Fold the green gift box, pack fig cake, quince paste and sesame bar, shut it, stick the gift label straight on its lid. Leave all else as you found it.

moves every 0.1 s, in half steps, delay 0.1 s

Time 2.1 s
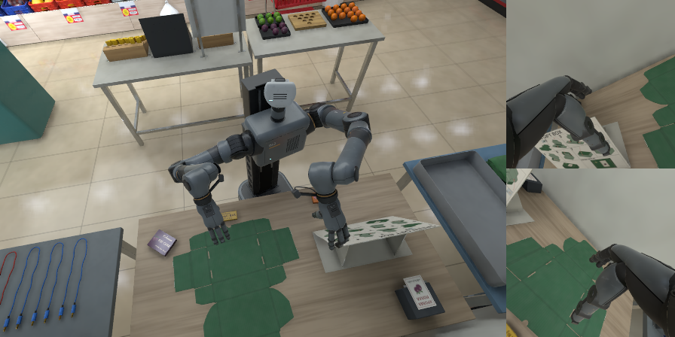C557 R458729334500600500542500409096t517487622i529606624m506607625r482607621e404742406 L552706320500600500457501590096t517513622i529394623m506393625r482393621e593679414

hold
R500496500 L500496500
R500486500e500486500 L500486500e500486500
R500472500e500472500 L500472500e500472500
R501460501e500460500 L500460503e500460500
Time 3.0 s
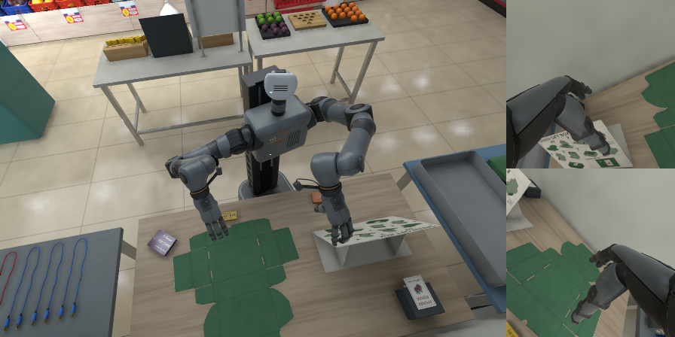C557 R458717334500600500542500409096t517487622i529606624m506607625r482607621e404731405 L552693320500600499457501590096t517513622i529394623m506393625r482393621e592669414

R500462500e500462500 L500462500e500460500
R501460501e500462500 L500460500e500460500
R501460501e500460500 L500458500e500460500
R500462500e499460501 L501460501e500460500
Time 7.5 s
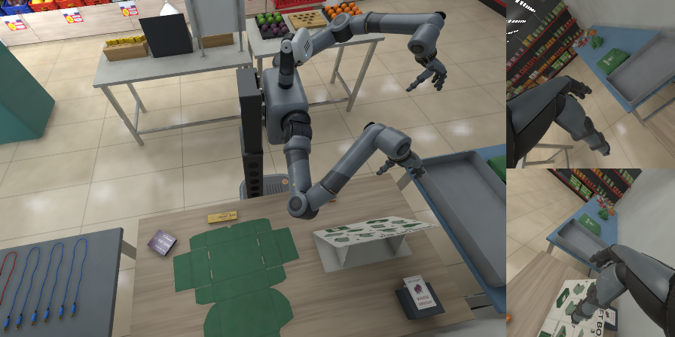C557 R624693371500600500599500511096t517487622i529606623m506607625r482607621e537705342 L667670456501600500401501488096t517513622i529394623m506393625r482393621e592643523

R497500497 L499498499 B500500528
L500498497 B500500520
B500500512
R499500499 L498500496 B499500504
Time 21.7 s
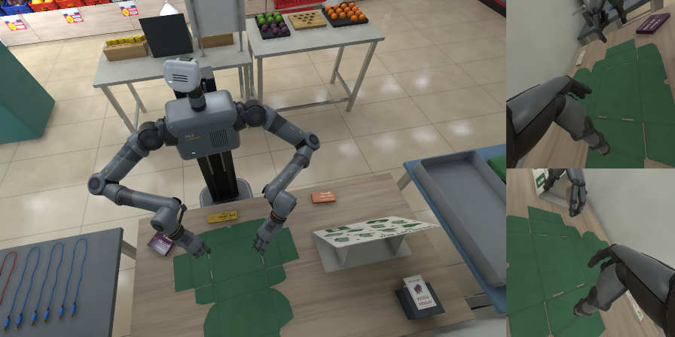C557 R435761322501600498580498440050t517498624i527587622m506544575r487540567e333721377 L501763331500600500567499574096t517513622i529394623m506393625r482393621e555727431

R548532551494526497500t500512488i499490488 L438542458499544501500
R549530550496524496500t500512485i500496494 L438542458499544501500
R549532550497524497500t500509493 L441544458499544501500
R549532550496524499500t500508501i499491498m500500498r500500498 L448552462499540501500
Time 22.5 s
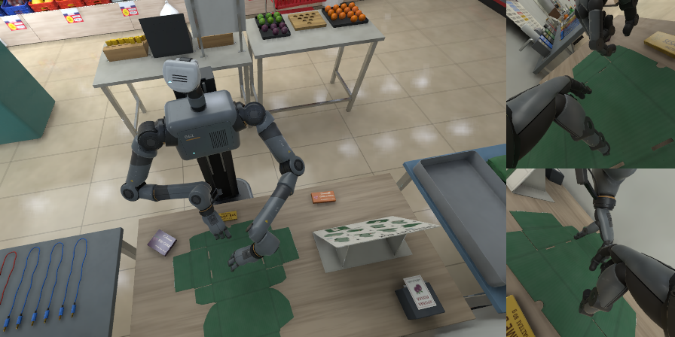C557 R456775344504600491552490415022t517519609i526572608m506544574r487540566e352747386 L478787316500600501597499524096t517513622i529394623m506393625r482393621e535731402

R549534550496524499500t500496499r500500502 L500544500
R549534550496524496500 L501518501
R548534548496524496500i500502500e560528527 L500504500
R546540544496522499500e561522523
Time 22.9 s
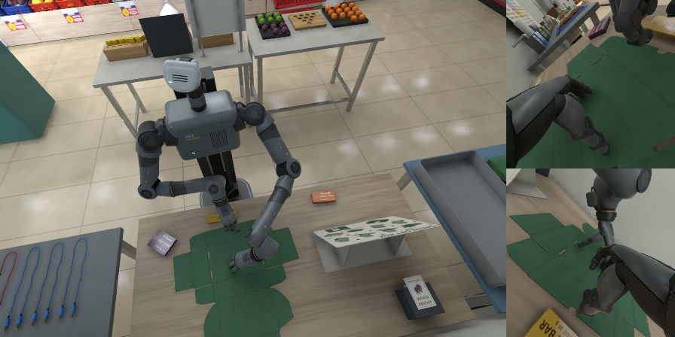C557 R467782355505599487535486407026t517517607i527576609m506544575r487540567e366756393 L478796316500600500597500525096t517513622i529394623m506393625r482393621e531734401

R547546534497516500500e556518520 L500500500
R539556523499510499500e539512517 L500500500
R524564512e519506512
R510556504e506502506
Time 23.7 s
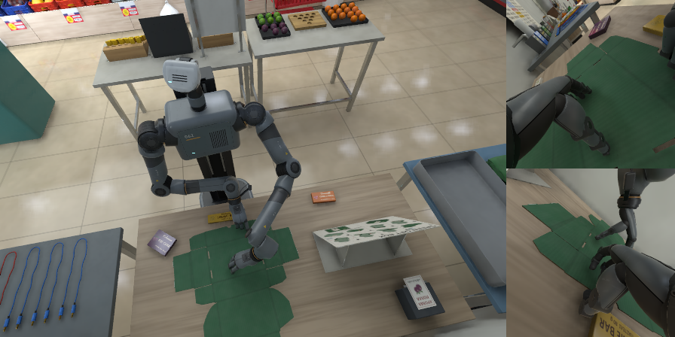C557 R477799362504599485525485404026t517517607i527576609m506544575r487540567e378761398 L478796315500600500597500525096t517513622i529394623m506393625r482393621e531734401

L500502500
L500508500
L500514500
L501516501
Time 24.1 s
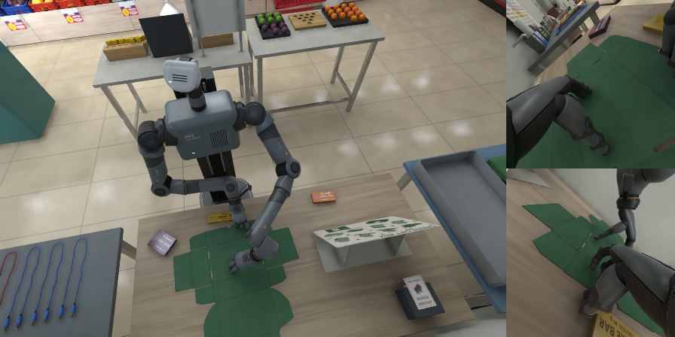C557 R477799362504599485525485404026t517517607i527576609m506544575r487540567e378761398 L478796315500600500597500525096t517513622i529394623m506393624r482393621e531734401

L501520501
L500524500
L500526500503500497500
L500526500
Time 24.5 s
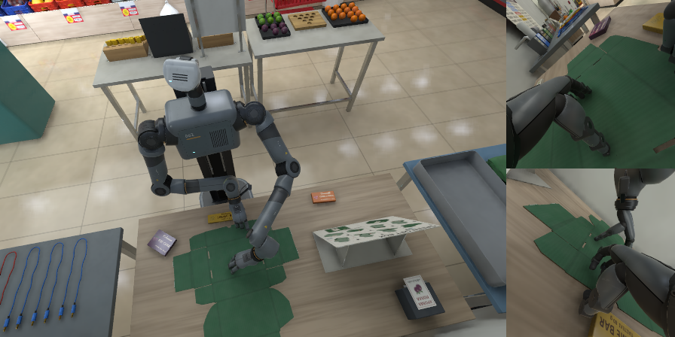C557 R477799362504599485525484404026t517517607i527576609m506544575r487540567e378760398 L478797315498600498597502524096t517514622i529394623m506394623r482393621e530735401

Lm500499502
hold
Lt500498501m500498502
R501504496 L501528501
R504510498 L501532501m500497502
R504512498 L501534501t500497501
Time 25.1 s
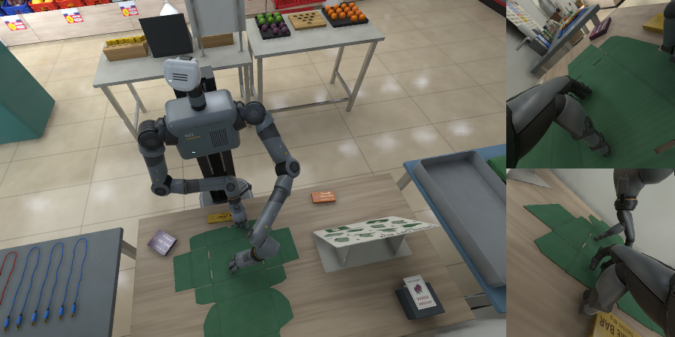C557 R477799363504599485525484404026t517517607i527576609m506544575r487540567e378760398 L478797315497600498597503524096t517514621i529394623m506394624r482393621e530735402

R503512497 L501536501
R501512496 L500538500m500496501
L500540500
Rt501499501 Lt500496501
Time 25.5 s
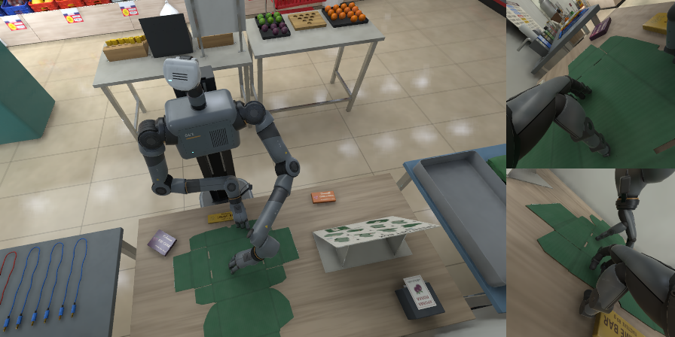C557 R478800363504599485525484404025t517518607i527576609m506544575r487540567e379761398 L478797315497600497597504524096t517514621i529394623m506394625r482393621e530735402

Rt501498501 Lm500495501
Lt500495502
Rt501498502
R500508494t501497502 Lm500494501
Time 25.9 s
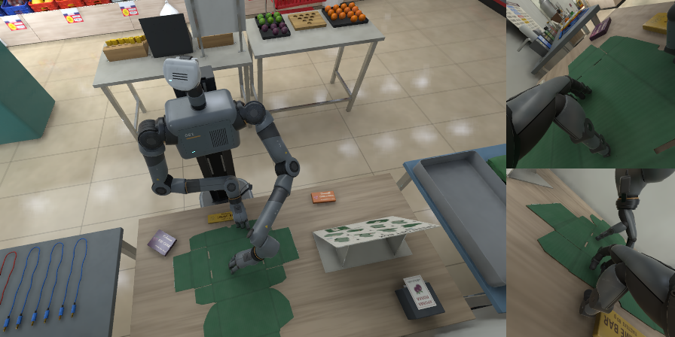C557 R478800363504599485525484404025t517518607i527576609m506544575r487540567e379761398 L478797315497600497597504524096t517515621i529394623m506394625r482393621e530735402

R500504494 Lt500494502
Rt502497502
Lm500494500
Lt500494502m500493500
hold
Rt501498500
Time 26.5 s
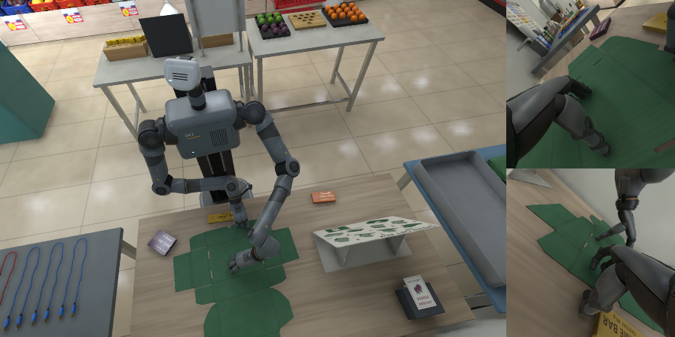C557 R478799363504599485525484404026t518517608i527576609m506544575r487540567e379761399 L478797315497600497597504524096t517513622i529394623m506394625r482393621e530735402

R501508487
R502508480t500498500
R504508476 Lm500493500
R504508476
R501508479
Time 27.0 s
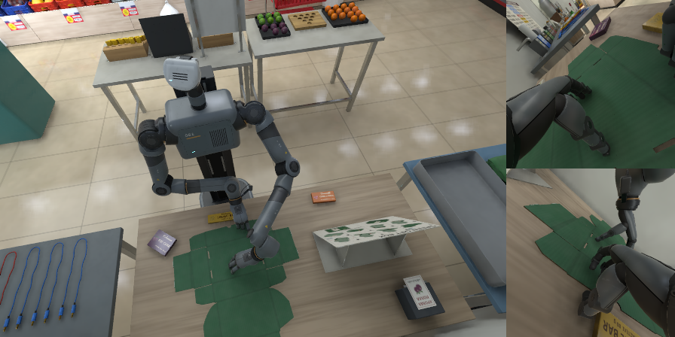C557 R478799361504599485525484404028t518515608i527576609m506544575r487540567e379761398 L478797315497600497597504524096t517513622i529394623m506393624r482393621e530735401

R501508482
Rt499501500 Lt500494502
hold
Rt499501500 Lm500492501
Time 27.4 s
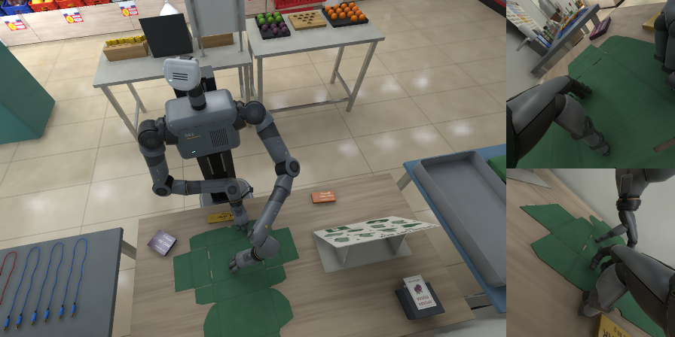C557 R479799359504599485525484404028t518515608i527576609m506544575r487540567e380760397 L478797315497600497597503524096t517513622i529394623m506393624r482393621e530735401

Rt500501500
R498506490t500501500 Lm500492500
R498506487
R500506483
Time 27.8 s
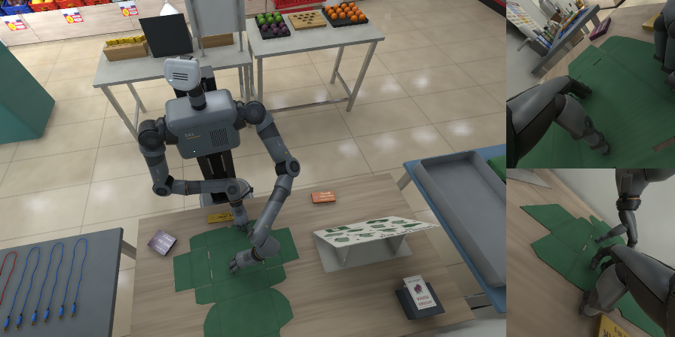C557 R479800359504599485525484404027t517516608i527576609m506544575r487540567e380760397 L478797315497600497597504524096t517512622i529394623m506393625r482393621e530735402

R501506482
Lm500497500
Rt499503500 L501538501m500501501
L503540503m500503502
Lt501494502m500505502
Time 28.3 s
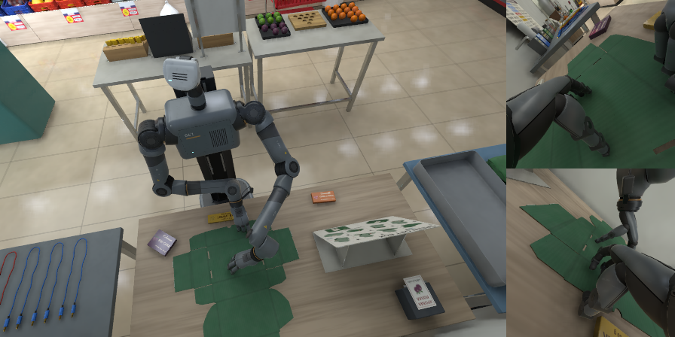C557 R479799359504599485525485404028t517515608i527576609m506544575r487540567e380760397 L478797315498600497597502525096t516514622i529394623m506385623r482393621e530735401

R498506487t500504499 L503542503m500506502
R498504487 Lm500508502
R500502489 Lt501493502m500509502
R500500489t499504499 Lm500510503
R500498489t499505498 Lt501492503m500511504
R500498489 Lt502491503m500512504
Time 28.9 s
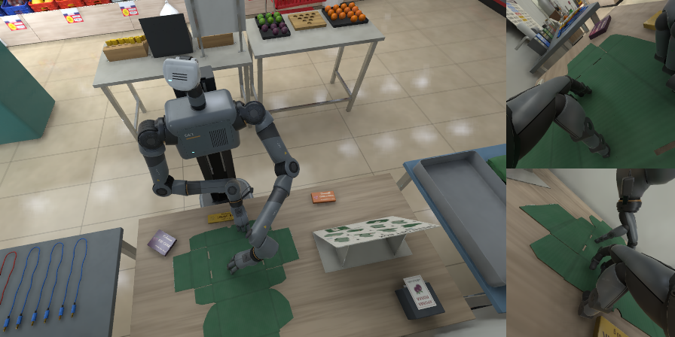C557 R479799359504599485525484404028t518515608i527576609m506544575r487540567e381760397 L477797315498600497597502524096t516515621i529394624m506386623r482393621e530735401

R500498486 Lt502490503m500513504
R500496486 Lm500515504
R500496486 Lm500516504
R500496486t499505498 Lt502489503m500517504
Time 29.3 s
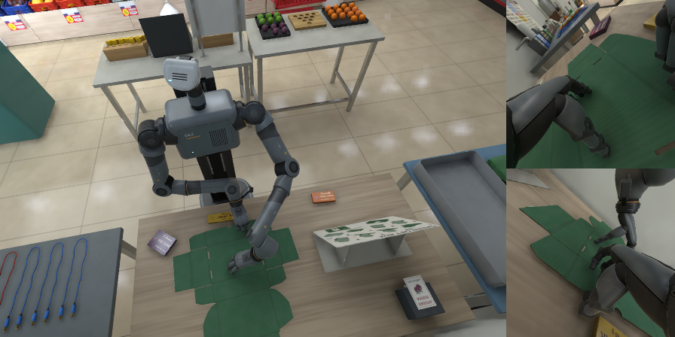C557 R479798359504599485525484404027t518516608i527576609m506544575r487540567e381760397 L477797315498600497597503524096t517515621i529394624m506387623r482393621e530735401

R501494484 L506544503i500499500m500518504
R501494484 Lt502488504m500519504
L507544504t502487504m500520504
Lt502486504m500521504
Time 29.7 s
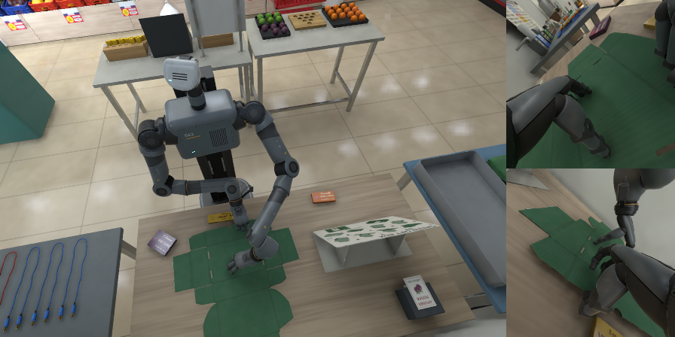C557 R479797359504599485525484404027t518516608i527576609m506544575r487540567e381760397 L477797315498600497597503524096t517516621i529395624m506388623r482393621e529735401

Lt502486504m500521504
Rt499505497 L507544504t502485504i500498499m500522504
Lt502484504m500523503
R501498482 Lt502483505m500524504
R502494477e502496486 Lt502482505i500496499m500525504
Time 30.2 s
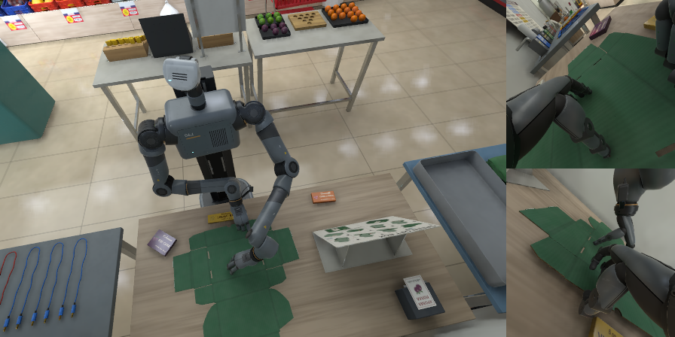C557 R479797359504599485525484404026t518517608i527576609m506544575r487540567e381760397 L477797315498600497597503524096t517516621i529396624m506388623r482393621e529735401

R504490476t498504498 Lt502481505m500526504
R504490484t499499500 Lt503482505
R503490491t501497502 L510544507t503481505i500501500m500525503
R501490490t501497502
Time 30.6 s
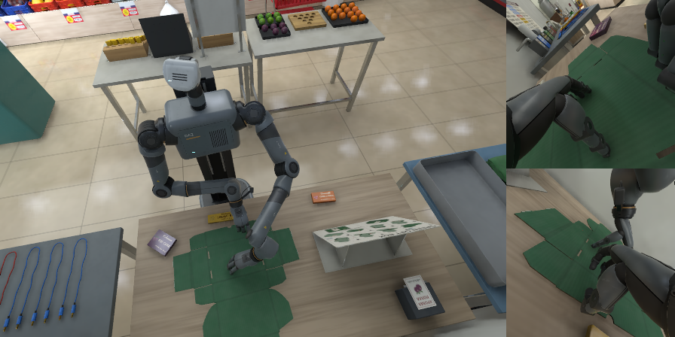C557 R479794356504599485524484404023t516520606i527576609m506544575r487540567e381760395 L477797315497600497597504524096t517515621i529392623m506391624r482393621e529735401

R503490489t501498501 Lt503481505m500526503
R503490489
R504490487t500499500
R504490487 Lm500527502
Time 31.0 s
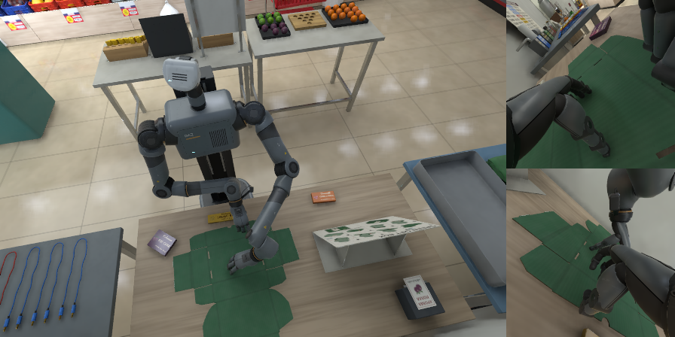C557 R479791355504599485525484404026t517517607i527576609m506544575r487540567e382760394 L477797315497600497597503524096t517514621i529394623m506391624r482393621e529735401

R504490487 Lt503482504
R504492487 Lm500528502
R504492487
R504492487
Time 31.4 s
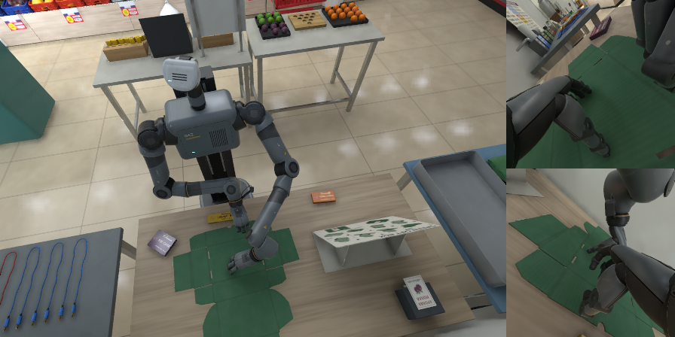C557 R480789354504599485525484404026t517517608i527576609m506544575r487540567e383759393 L476797315497600497597503524096t517515621i529394623m506391624r482393621e529735401

Lm500528503
R503502491 Lt503481505m500529503
hold
Lt503481505
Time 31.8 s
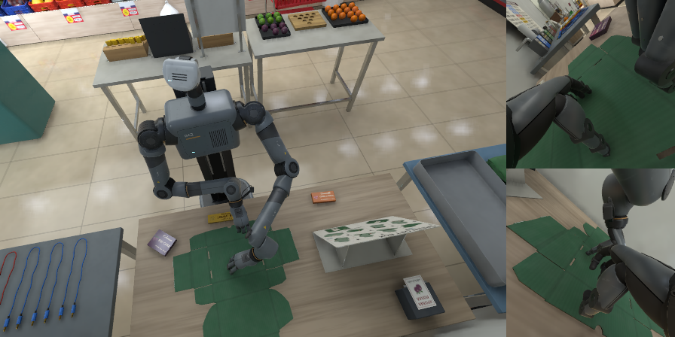C557 R480787353504599485525484404026t517517608i527576609m506544575r487540567e383759393 L476797315497600497597503524096t517514621i529394623m506391624r482393621e529735401

Lm500529502
Lt503481504m500530502
hold
R504506490
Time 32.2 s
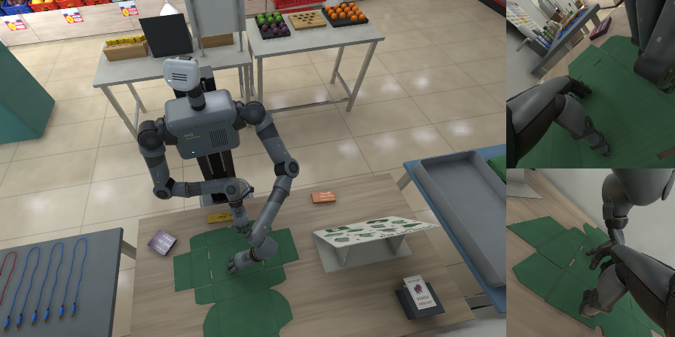C557 R480787353504599485525484404026t517517608i527576609m506544575r487540567e383759393 L476797315497600497597503524096t517513622i529394623m506392624r482393621e529735401

R503506489
Lt503481505
Lm500531502
R503504494
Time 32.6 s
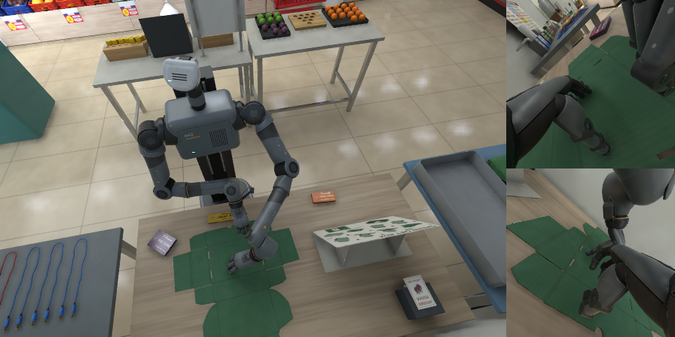C557 R480787352504599485525484404026t517517608i527576609m506544575r487540567e383759392 L476797315497600497597503524096t517513622i529394623m506392624r482393621e529735401

hold
R501504496
R498500514
R492498534 Lm500531501
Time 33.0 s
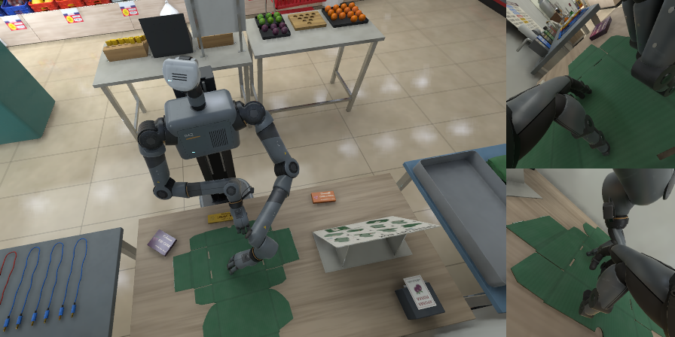C557 R480787352504599485525484404026t517517608i527576609m506544575r487540567e383759393 L476797315497600497597504524096t517512622i529394623m506392625r482393621e529735401

R490514540e485504516
R491538533
R495552520
R499558510 Lt502483504
